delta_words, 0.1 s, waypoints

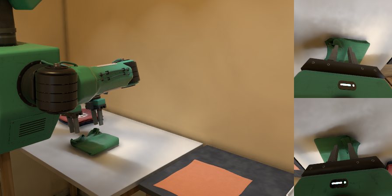R -337 551 1358, 14 98 -13, -73 19 66, 32. L -240 547 1455, 14 98 -13, 73 -19 -66, 32. Base. Camera 631, 0 28 96, 100 -1 0

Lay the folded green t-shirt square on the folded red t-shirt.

R up 1 near 1 tipaway 0 L right 1 up 1 near 1 tipleft 1 B500500500
